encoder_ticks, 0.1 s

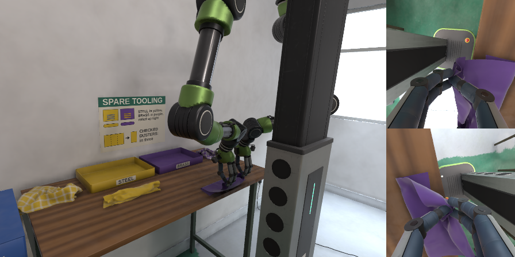R joints -53 -37 113 -28 -62 -113, 183 -124 906, -19 1 -98, -98 8 19, 0, tips 0 -8 145, 12 3 146, -12 3 147. L joints -74 -28 111 -26 -76 -101, 147 39 918, -24 0 -97, 97 0 -24, 0, tips 0 6 146, 12 -4 147, -12 -4 147. Torso joints 839. Base. Camera -430 777 1344, 73 -66 -21, -66 -75 4
1448,1623,3333,1732,1345,768,0,0,-8,145,12,3,146,-12,3,147,1207,1724,3311,1755,1180,897,0,0,6,146,12,-4,147,-12,-4,147,839,0,0,2048

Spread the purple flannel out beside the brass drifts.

1421,1627,3289,1735,1376,787,0,0,17,131,12,-15,136,-12,-19,136,1181,1735,3244,1763,1218,941,0,0,-20,129,12,17,136,-12,16,136,839,0,0,2048
